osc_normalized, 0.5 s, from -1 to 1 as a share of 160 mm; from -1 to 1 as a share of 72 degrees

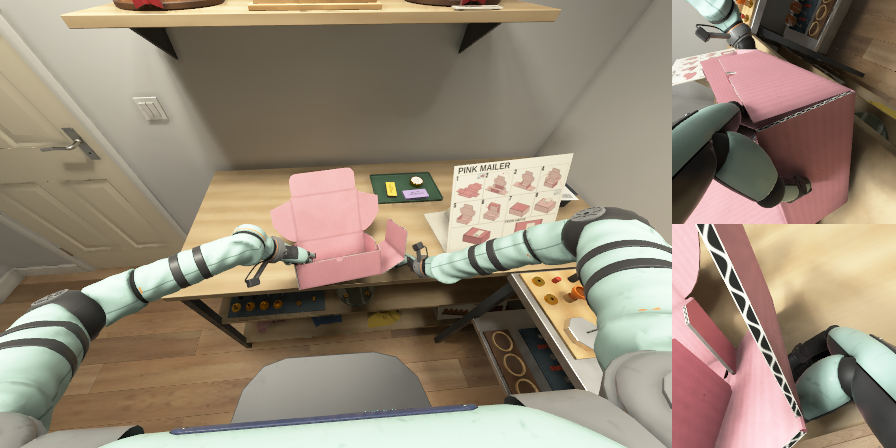R 434 -190 25, 7 88 -47, 73 -36 -58, 13, tips 13 26 104, 18 52 105, 3 52 105. L 418 80 102, 36 3 -93, -2 100 3, 28, tips 13 -20 104, 17 -60 105, 4 -60 105. Base. Head -4 49. Camera 74 -4 678, 64 -4 -77, -6 -100 0

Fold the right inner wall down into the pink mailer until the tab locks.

[0.000, -0.002, 0.001, 0.000, 0.000, 0.000, 0.54, 0.000, 0.000, 0.000, 0.000, 0.000, 0.000, 0.000, 0.000, 0.000, 0.127, -0.245, 0.013, 0.011, 0.062, 0.028, -0.19, 0.001, 0.043, -0.001, 0.000, -0.040, -0.001, 0.000, -0.040, 0.000, 0.000, 0.000, 0.000, 0.000, 0.000]
